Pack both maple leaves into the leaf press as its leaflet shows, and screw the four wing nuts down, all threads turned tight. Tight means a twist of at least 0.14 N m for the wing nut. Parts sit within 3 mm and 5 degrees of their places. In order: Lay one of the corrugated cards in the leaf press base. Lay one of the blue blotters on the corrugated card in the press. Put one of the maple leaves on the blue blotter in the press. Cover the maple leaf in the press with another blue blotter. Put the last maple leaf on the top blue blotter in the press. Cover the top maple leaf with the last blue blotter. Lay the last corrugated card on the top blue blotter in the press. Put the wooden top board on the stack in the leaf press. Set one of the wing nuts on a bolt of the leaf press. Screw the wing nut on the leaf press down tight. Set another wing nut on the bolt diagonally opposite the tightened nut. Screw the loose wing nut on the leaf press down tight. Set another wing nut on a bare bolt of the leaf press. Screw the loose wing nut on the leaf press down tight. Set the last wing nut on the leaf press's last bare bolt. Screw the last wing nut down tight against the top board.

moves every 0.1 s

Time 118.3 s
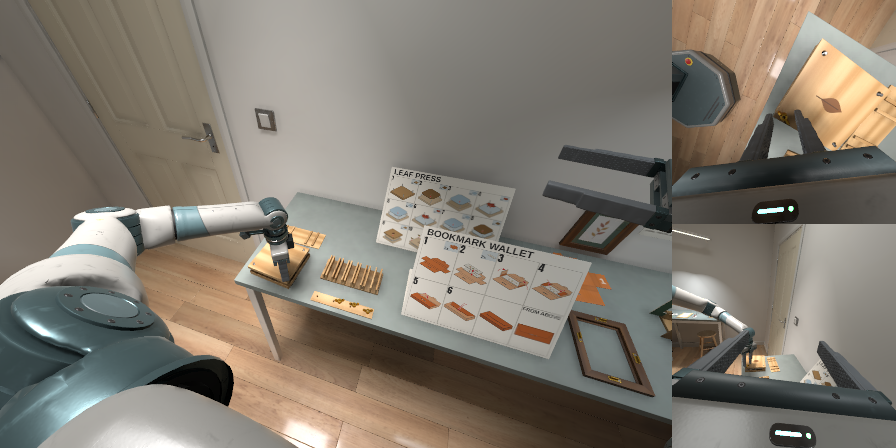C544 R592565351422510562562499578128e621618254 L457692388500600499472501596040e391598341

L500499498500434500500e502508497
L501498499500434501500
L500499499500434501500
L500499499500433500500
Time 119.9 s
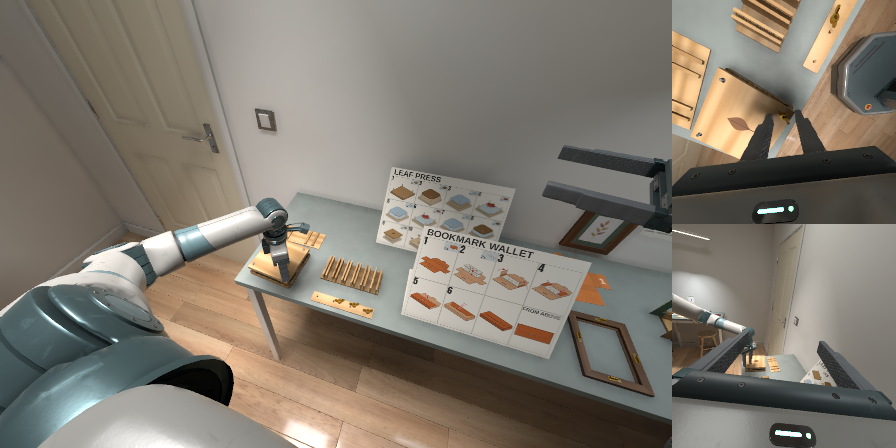C544 R592565351422510562562499578128e621618254 L457693388501600500529499404040e393613332

L500499498500499501460
hold
hold
hold
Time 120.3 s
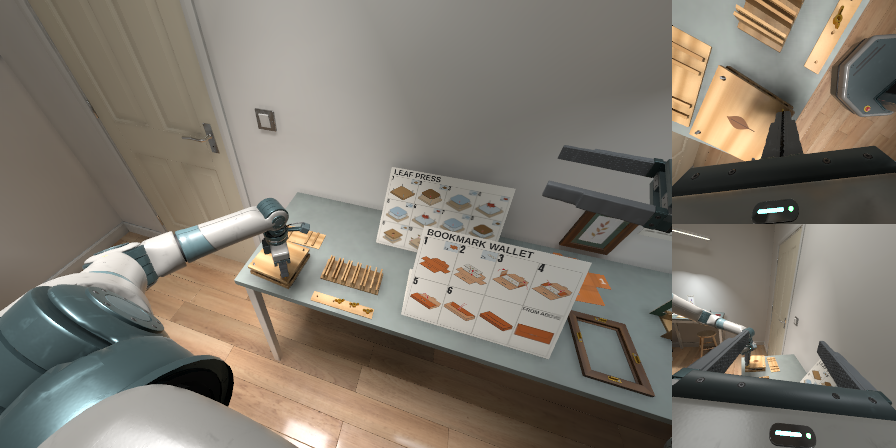C544 R592565351422510562562499578128e621618254 L457693388500600500530500405002e394614332

L500498499500504500500
L500498499500523500500
L500498499500544500500e497487509
L500498499500559500500
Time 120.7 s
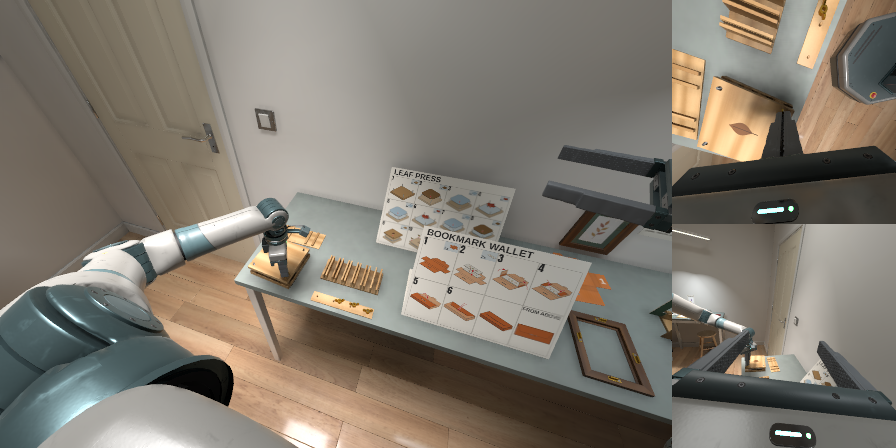C544 R592565351422510562562499578128e621618254 L457693388500600500506500400002e393612333

L500498499500565500500
L500498499500566499500
L500498498500567499500
L500498498500567500500
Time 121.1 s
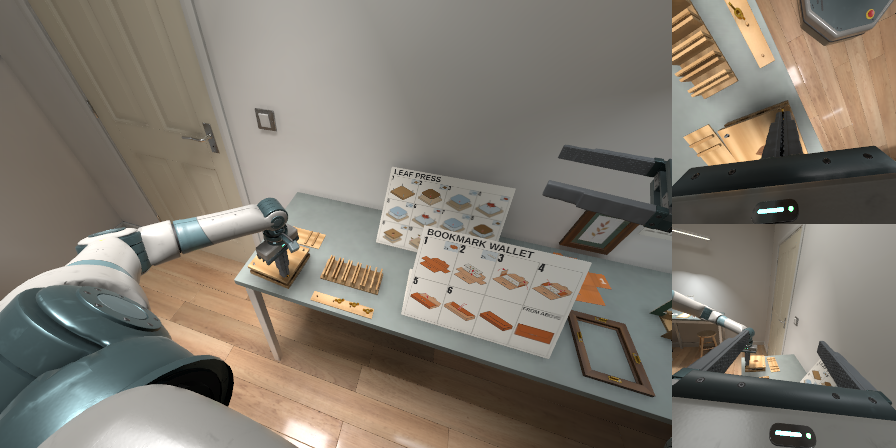C544 R592565351422510562562499578128e621618254 L457693388500600500432500427002e391606336

L500498498500567500500
L501498498500567500500
L501498498500566500500
L501498498500566500500
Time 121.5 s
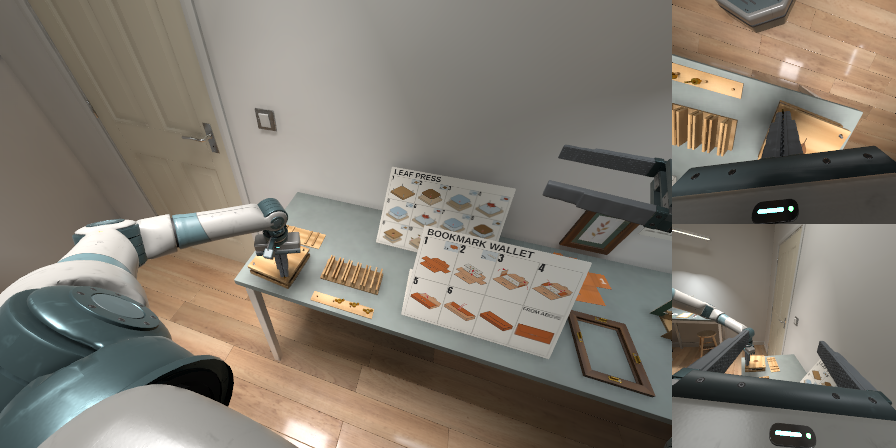C544 R592565351422510562562499578128e621618253 L457693388500600500401500490002e391602339

L501498498500567500500
L500498498500567500500
L500498499500567500500e502490508
L500498499500567500500
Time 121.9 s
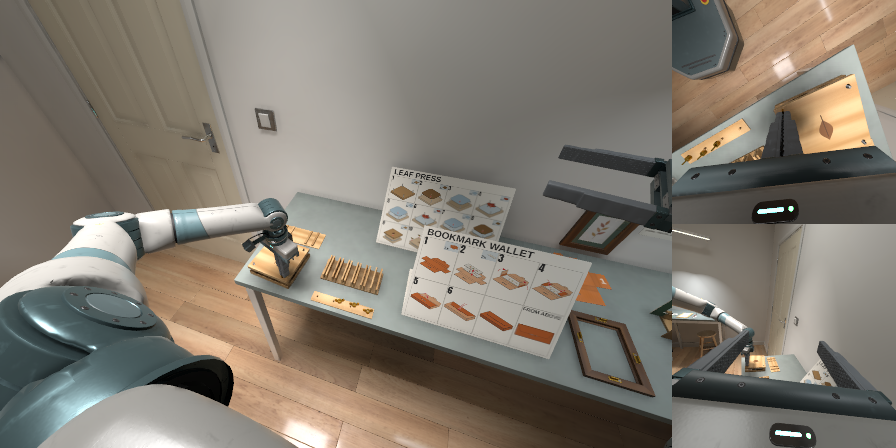C544 R592565351422510562562499578128e621618253 L457693388500600500425500566002e391599340

L500498499500567500500
L500498499500567500500
L500498499500566500500
L500498499500566500500
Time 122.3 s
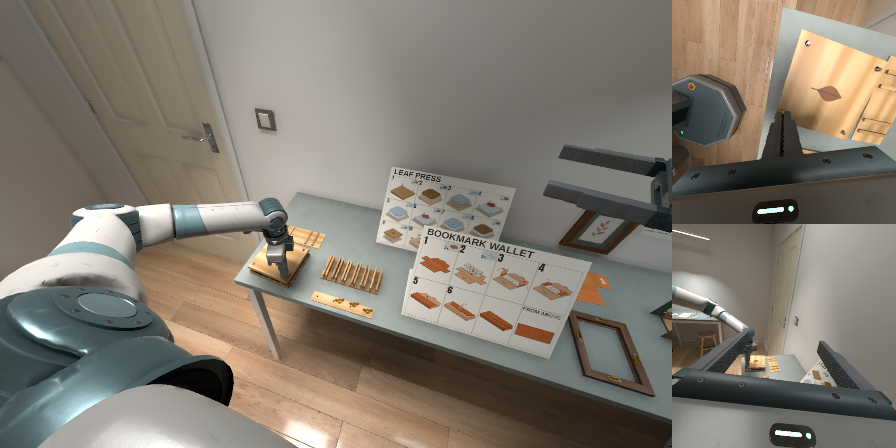C544 R592565351422510562562499578128e621618254 L457693388500600500507500600002e391596342

L500499499500567500500
L500499499501567500500
L500499499501567500500
L500499499500567500500
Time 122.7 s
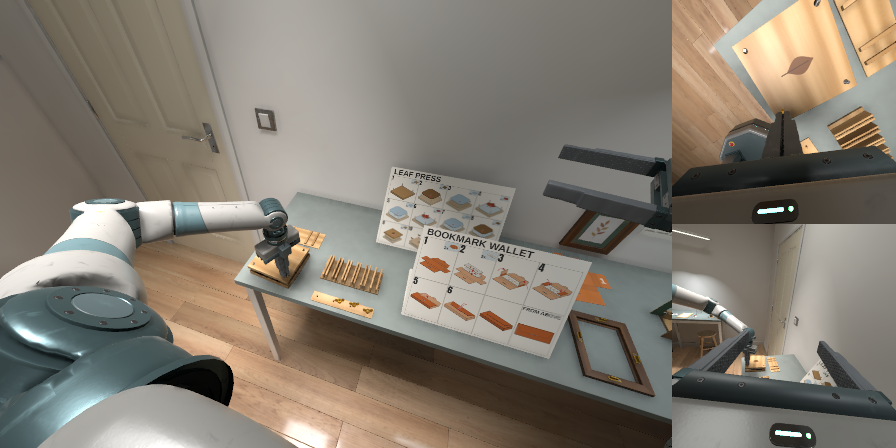C544 R592565351422510562562499578128e621618254 L457693388500600500578500563002e391593344

L500499499500567500500
L500499499500567500500
L501499499500567500500e503491506
L501499499500567500500
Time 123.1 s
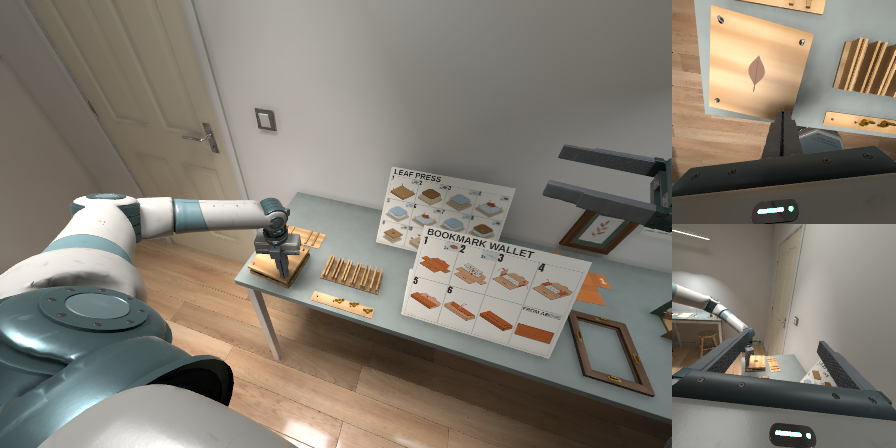C544 R592565351422510562562499578128e621618254 L457693388500600500600500495002e392591345

L501499499500563499500
L501499499500544499500
hold
hold
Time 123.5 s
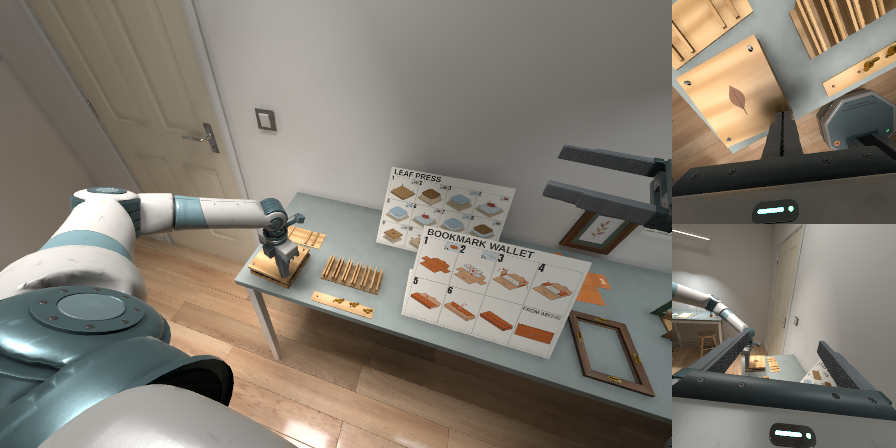C544 R592565351422510562562499578128e621618254 L457693388500600500574500433002e392589346

hold
hold
L501499499500500500538
hold
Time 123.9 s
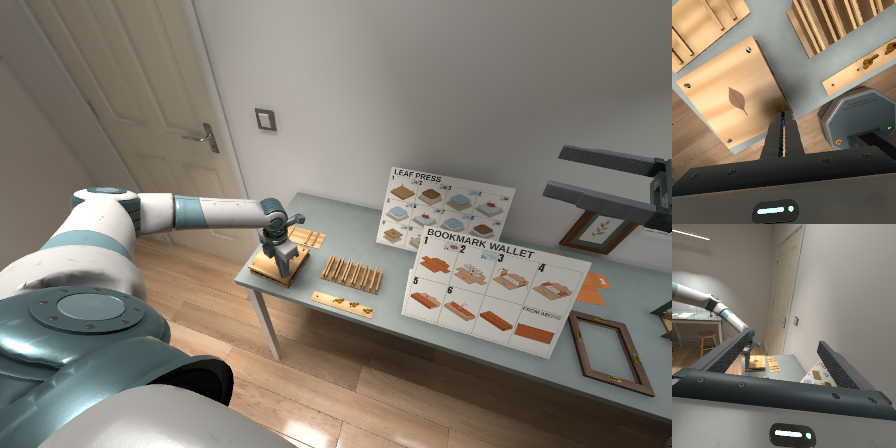C544 R592565351422510562562499578128e621618254 L457693388500600500574500432020e392589346

hold
hold
L499498499501496500500
L499498499501477500500
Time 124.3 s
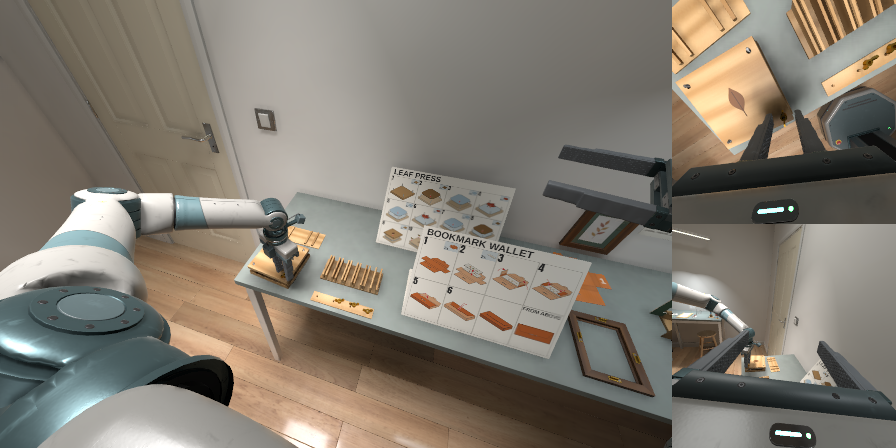C544 R592565351422510562562499578128e621618254 L457693388500600500574500433040e392589346

L500498499500456500500
L500498499500441500500
L500499498500435500500
L500499498500433500500
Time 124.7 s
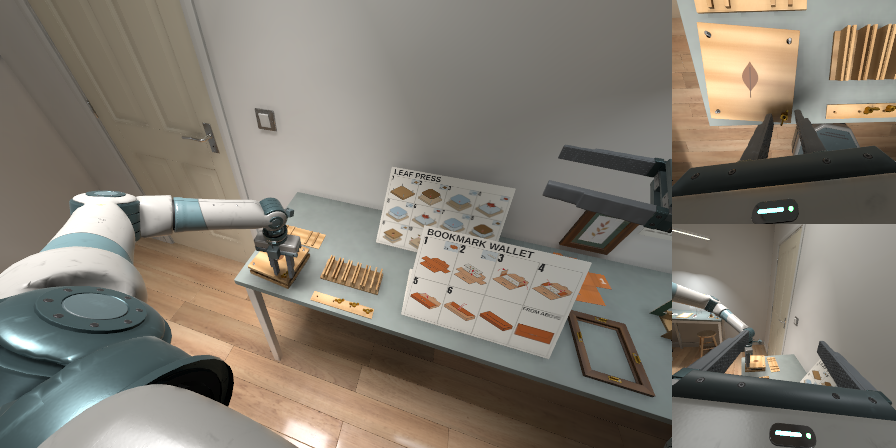C544 R592565351422510562562499578128e621618254 L457693388500600500599500489040e391591345

L501499498500433500500
L501499499500433500500
L500499499500433501500
L500498499500433501500
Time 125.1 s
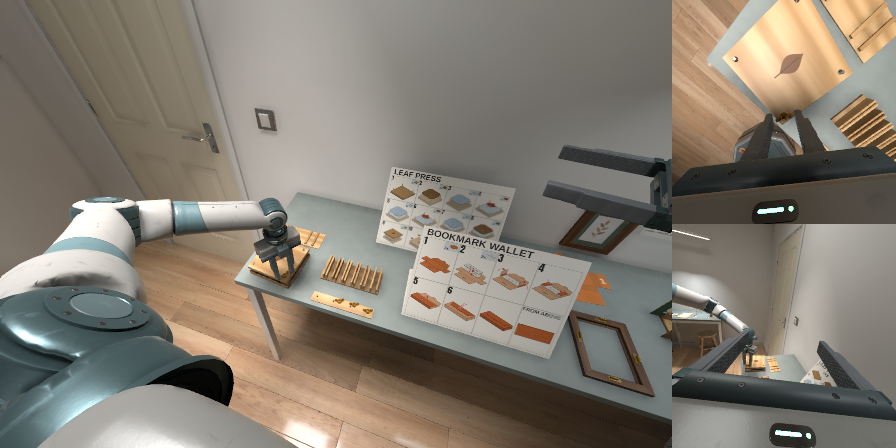C544 R592565351422510562562499578128e621618254 L457693388500600500575500566040e391593344

L500499498500434500500
L500499498500434500500
L500499498500434500500
L501498499500433500500e503507498
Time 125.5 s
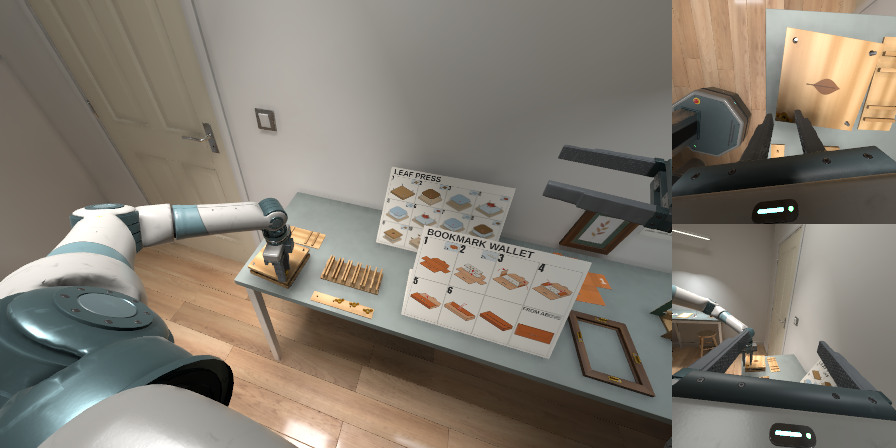C544 R592565351422510562562499578128e621618254 L457693388500600500503500600040e391596342

L500499499500433500500
L500498499500433501500
L500499499500433501500
L501499498500433500500
